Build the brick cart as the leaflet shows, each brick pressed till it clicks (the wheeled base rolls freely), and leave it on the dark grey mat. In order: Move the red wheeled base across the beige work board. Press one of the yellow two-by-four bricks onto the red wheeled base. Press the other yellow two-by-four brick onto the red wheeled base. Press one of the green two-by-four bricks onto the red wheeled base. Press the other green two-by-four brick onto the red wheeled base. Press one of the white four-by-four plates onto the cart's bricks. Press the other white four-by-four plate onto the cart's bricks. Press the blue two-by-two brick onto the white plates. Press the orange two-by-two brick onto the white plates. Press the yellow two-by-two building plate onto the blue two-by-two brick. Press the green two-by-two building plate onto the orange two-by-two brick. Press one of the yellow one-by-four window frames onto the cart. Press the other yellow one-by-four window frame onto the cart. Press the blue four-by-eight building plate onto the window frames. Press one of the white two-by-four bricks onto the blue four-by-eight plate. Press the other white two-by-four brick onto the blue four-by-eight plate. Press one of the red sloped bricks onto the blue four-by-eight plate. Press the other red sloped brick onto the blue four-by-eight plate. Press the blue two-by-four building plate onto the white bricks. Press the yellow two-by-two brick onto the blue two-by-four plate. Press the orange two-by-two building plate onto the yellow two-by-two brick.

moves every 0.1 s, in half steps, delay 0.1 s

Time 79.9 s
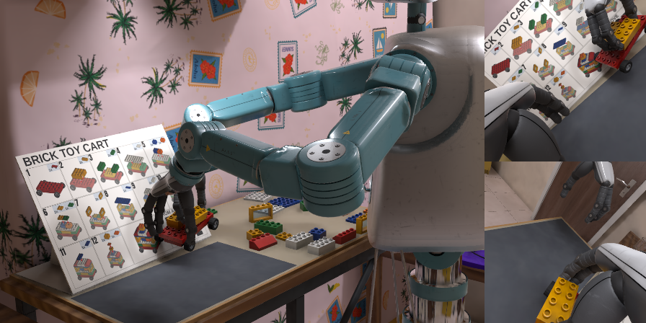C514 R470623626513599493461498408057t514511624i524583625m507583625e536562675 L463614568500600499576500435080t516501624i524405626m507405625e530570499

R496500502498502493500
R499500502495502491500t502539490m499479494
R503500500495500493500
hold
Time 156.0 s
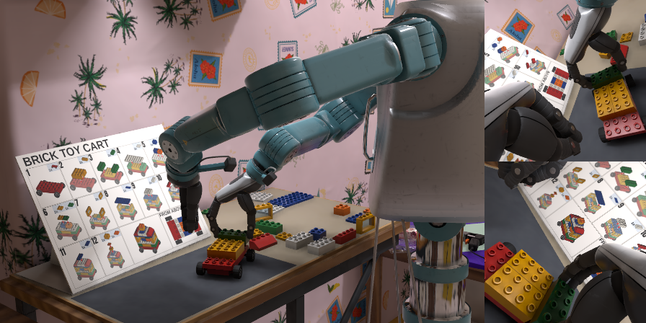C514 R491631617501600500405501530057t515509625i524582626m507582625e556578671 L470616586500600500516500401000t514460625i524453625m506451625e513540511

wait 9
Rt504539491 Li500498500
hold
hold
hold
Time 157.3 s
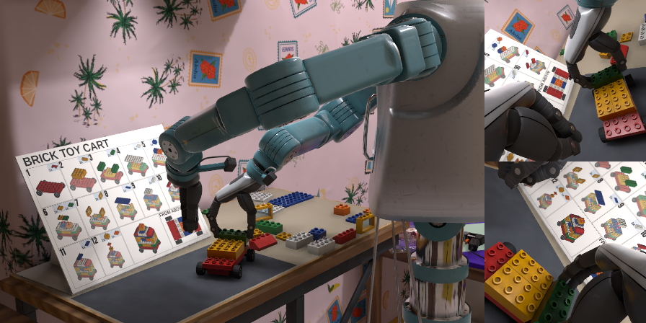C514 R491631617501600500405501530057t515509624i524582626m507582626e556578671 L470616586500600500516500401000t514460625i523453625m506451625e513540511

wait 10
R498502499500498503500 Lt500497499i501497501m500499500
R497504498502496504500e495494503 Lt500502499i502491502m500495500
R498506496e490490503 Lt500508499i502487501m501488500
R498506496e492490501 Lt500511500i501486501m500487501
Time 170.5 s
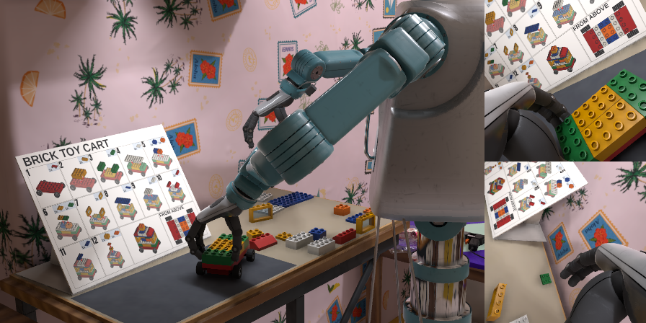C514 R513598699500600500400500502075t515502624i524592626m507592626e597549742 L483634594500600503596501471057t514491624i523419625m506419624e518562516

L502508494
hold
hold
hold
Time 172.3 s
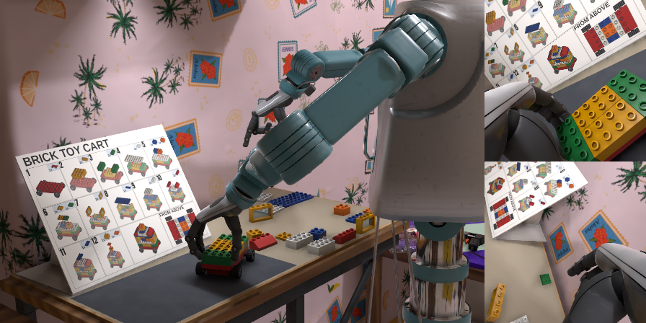C514 R513598699500600500400500502071t515488623i516605624m506544574e597549742 L483634593501600503596500471057t514491624i523419625m506419624e518562516

hold
hold
hold
R497520520500494500500t500506502i499493502 Lt503467494i499516498m500515497
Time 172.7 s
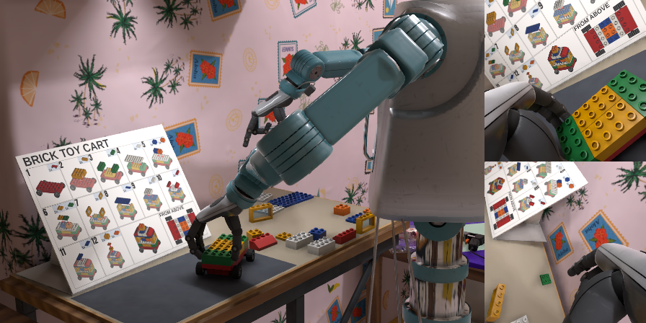C514 R513598699500600500400500502071t515488623i516605624m506544574e596550742 L483634593500600503596501471057t514491624i523419625m506418624e518562516

R493542541500490500500t500512502i499487502 Lt501487499i500506499m500506499
R491558559500488500500t500515500i499483497 Lt500501500i500499500m500499500
R490568568500486500500i500488495 Lt500501500i500499500
R488574577500484500500t500508495i500490489 Lt500501500i500498500m500498500
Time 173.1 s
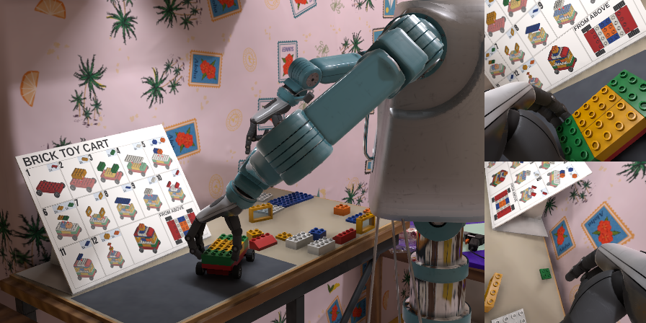C514 R512606706500600500400500496054t515499625i515592625m506544574e600550743 L483634593500600503596500471059t515492624i524418625m506418624e518562516

R488576580500482500500t500508490i501490485 L498496499t500501500i500498500m500498500
R488576580500482500500t501511484i502489488 L495474496498492499500t500505499i500495500m500495500
R488574577502484501500t501510486i502490493 L487448490498484499500t500509500i500491500m500491501
R490570568502484501500t501511491i501495498 L468434482497474500500t500505500i500494500m500493501
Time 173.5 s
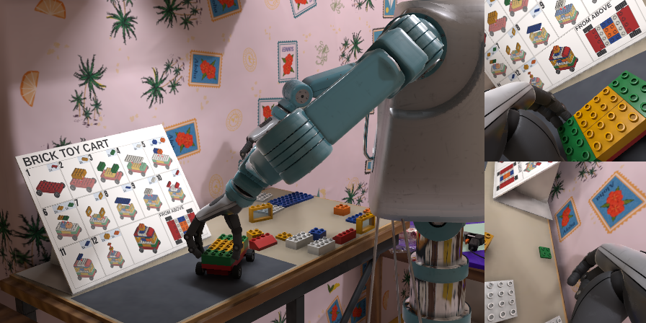C514 R509621722501600499401501483034t516511616i516577610m506544574e600552742 L482632593501600503596500473065t514495624i524415625m506415624e518561516

R491562557502484501500t500509496i500496499 L450432476496468502500t501501501m500497501
R493558538502486501500t500502499i501496499 L447442474497470500500
R497552520t500506499i501490497m500500498 L455456477497478500500
R499532507502496501500t500501500i500499500m500499500 L473474486497488500500t500499500
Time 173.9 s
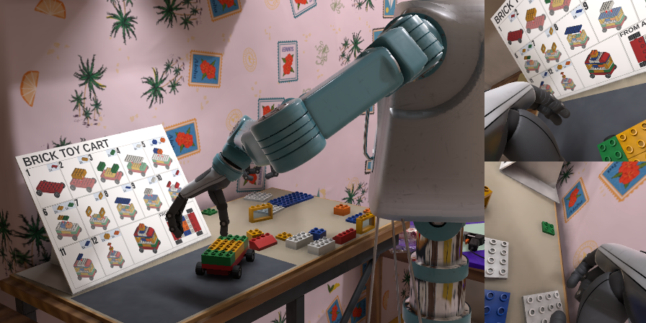C514 R507635734500600500404500473021t516522606i517571607m506544574e595558739 L474618588500600501600500493075t515499624i524409625m506409625e515557515

Rt501502500
Rm500500501
hold
hold
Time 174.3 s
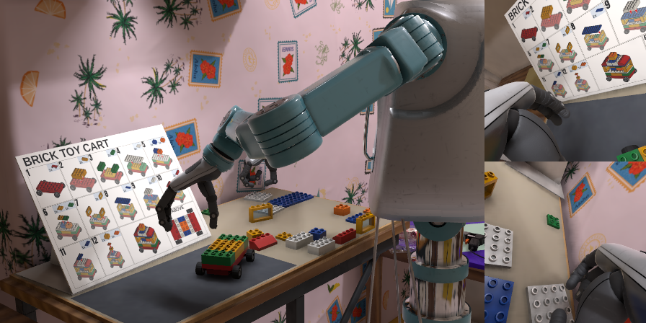C514 R507639735500600500404500471018t517523606i517569607m506543574e594561737 L470615586500600500600500499074t515498625i524409625m506409625e515555516

hold
R498520503
R495538506498500499500
R496540505
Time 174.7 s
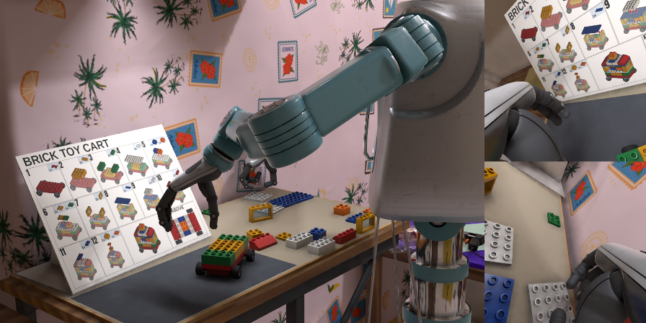C514 R507642736500600500404500471018t517523606i517570607m506544574e593562737 L470615586500600500600500498074t515498625i524409625m506409625e515555516

R499528502
R500516500
hold
hold
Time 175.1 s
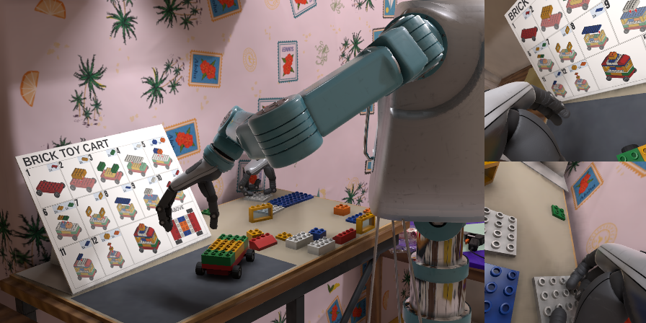C514 R507646736500600499404500471018t517524606i517570607m506544574e591565734 L471615586500600500600500498074t515498625i524409625m506409625e515555516

R501508498t499500501
hold
Ri500501501
Rt500505501i500496501
hold
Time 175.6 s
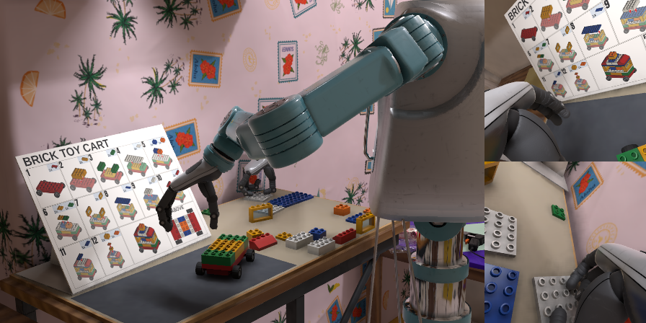C514 R507646736500600500404500471017t517524606i517570607m506544574e591565734 L470615586500600500600500498074t515498625i524409625m506409625e515555516

Ri500495500
Rt500499500i500499500
Rt500506498i501493497m500500499
Rt501513495i502487494m500500497
Rt501518493i503483491
Rm500500497
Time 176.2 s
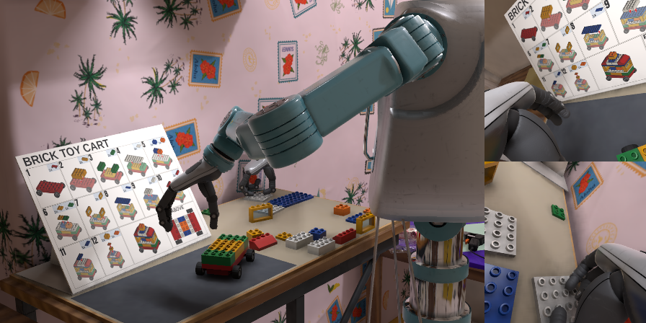C514 R507646736500600500404500471015t517525606i517567608m506544572e591565734 L470615586500600500600500498074t515498625i524409625m506409625e515555516

Rt502519493i504482491m500500497
Rm500500497
Rm500500497
hold
Rm500500497
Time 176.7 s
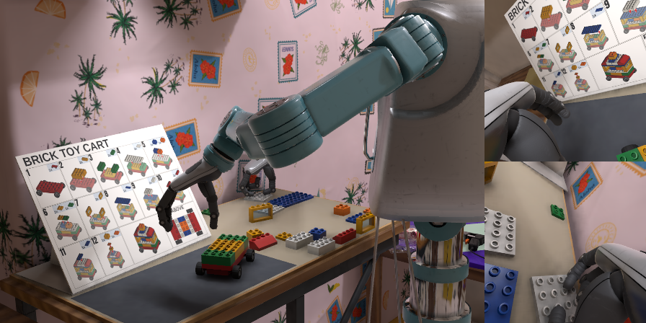C514 R506646737500600500404500472015t519525607i520567608m506544568e591565734 L470615586500600500600500498074t515498625i524409625m506409625e515555516

hold
hold
R500482484m500500497e504480514
R497456465500496500500
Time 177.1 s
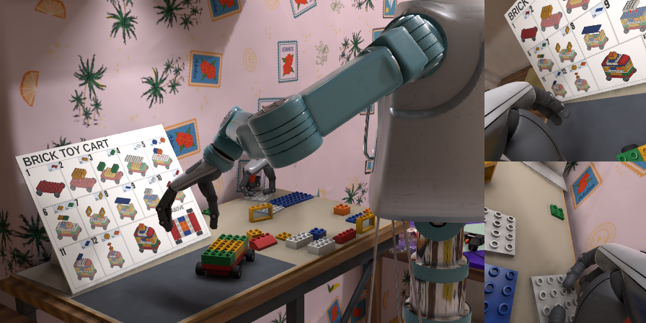C514 R507646736500600499404500472015t518526607i521567608m506544565e591565734 L470615586500600500600500498074t515498625i524409625m506409625e515555516

R491446434500494500500
R487456400500494500500t502519491m500501499
R483464382500494500500
R481466378500494500500
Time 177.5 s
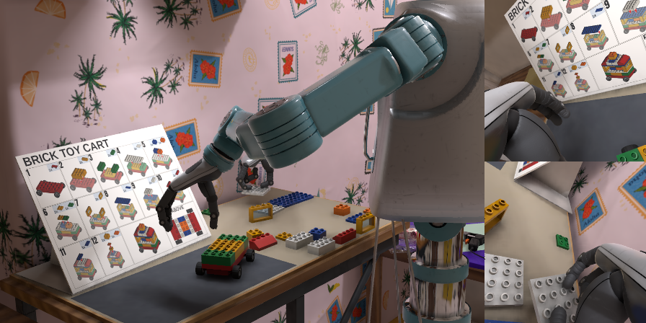C514 R504636720500600500405500468015t517526607i521567609m506544563e592559738 L470615586500600500600500498074t515498625i524409625m506409625e515555516

R482466377498494499500
R482466377
R482466377497496500500
R482468377499494502500e452512467
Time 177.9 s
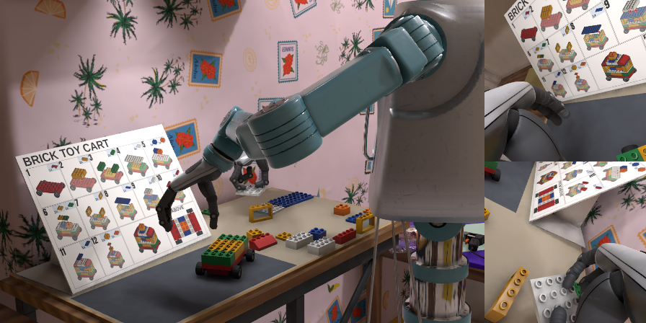C514 R500629694500600500406500465015t517526607i521567609m506545563e586560735 L470615586500600500600500498074t515498625i524409625m506409625e515556516

R482476377500494500500t504519491
R481484376500494500500
R482494374500494500500
R482500374500496500500
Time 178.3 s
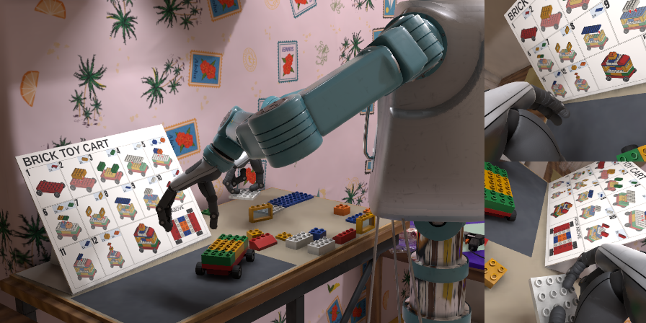C514 R496624668500600500408500460015t518526607i521567609m506545563e575564726 L470615586500600500600500498074t515498625i524409625m506409625e515555516

R482504374500496500500e441524423
R482506374500494500500e443518417
R482508374499494502500e448516411
R484508375499494502500
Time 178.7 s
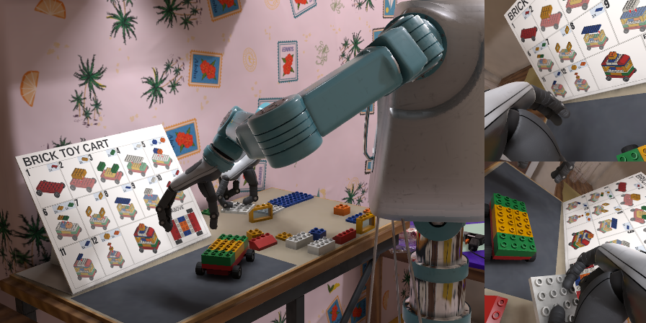C514 R492625641501600500410500457015t519526607i521567609m506545563e562569710 L470615586500600500600500498074t515498625i524409625m506409625e515555516

R486506385
R486508398500496500500
R489518423500496500500
R492526448
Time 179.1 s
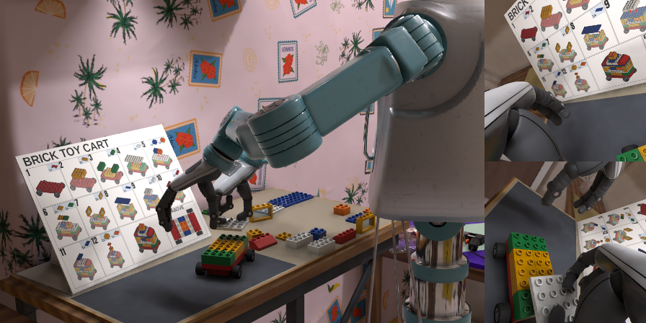C514 R489627618501600500411501454015t519526607i521567609m506545563e554572690 L470615586500600500600500498074t515498625i524409625m506409625e515555516

R497520475499498502500
hold
hold
hold
